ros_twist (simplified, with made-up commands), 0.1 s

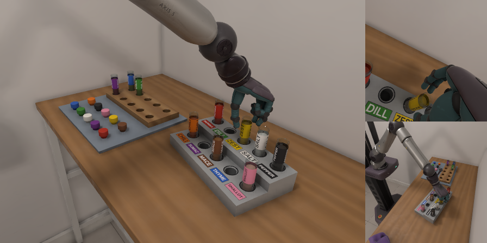R 688 -96 117, 0 0 -100, 95 -30 0, 45, tips 15 17 124, 24 77 125, 6 77 125, -10 41 62, -22 40 57. Base. Camera 184 -438 435, 57 67 -48, 77 -64 2

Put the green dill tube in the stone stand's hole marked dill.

twist: {linear: {x: 0.003, y: 0.055, z: 0.125}, angular: {x: 0.00, y: 0.00, z: 0.00}}
gripper: {position: 0.044}
thumb: {thumb_x: 0.000, thumb_y: 0.000, thumb_z: 0.000}
index: {index_x: 0.000, index_y: 0.000, index_z: 0.000}
middle: {middle_x: 0.000, middle_y: 0.000, middle_z: 0.000}
ring: {ring_x: 0.000, ring_y: 0.000, ring_z: 0.000}
little: {little_x: 0.000, little_y: 0.000, little_z: 0.000}
cmd_vel: {linear: {x: 0.000, y: 0.000}, angular: {z: 0.00}}
